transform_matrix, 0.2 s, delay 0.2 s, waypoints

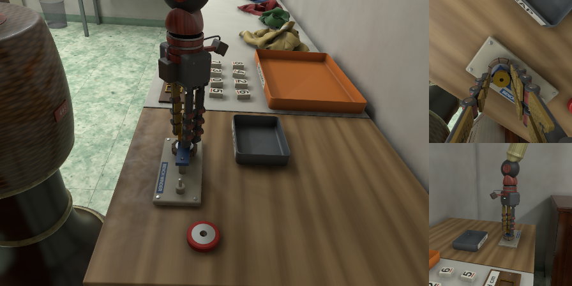R 493 -61 834, -1 0 -100, 70 -71 -1, 35. Camera 561 -575 1204, 0 79 -61, 100 5 6
matrix: 0.712 0.703 -0.007 0.493 0.703 -0.712 0.000 -0.061 -0.005 -0.005 -1.000 0.834; gripper: 0.035

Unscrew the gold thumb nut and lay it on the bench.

matrix: 0.972 0.234 -0.011 0.492 0.234 -0.972 -0.001 -0.061 -0.011 -0.002 -1.000 0.834; gripper: 0.020
